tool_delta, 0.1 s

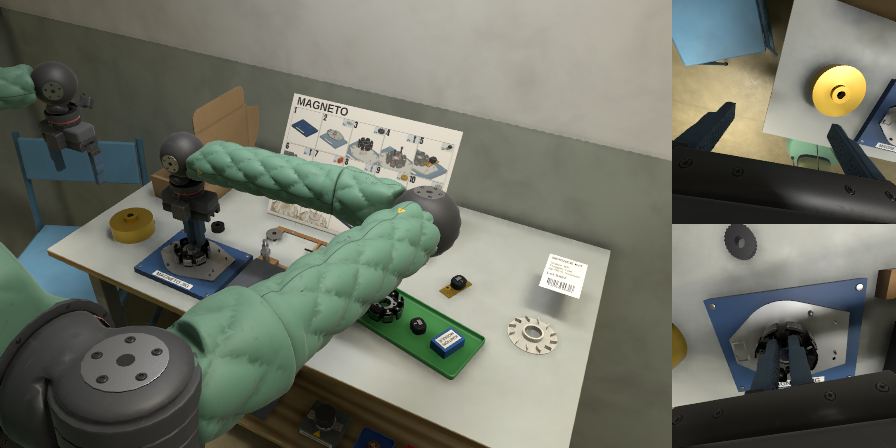R -289 758 968, 0 100 0, 93 0 -38, 12. L -564 668 1090, 0 100 0, 90 0 -43, 110. Base. Camera 818, 1 59 81, 100 -2 0

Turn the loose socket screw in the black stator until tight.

R500501500501500500488 L500500500500500500500
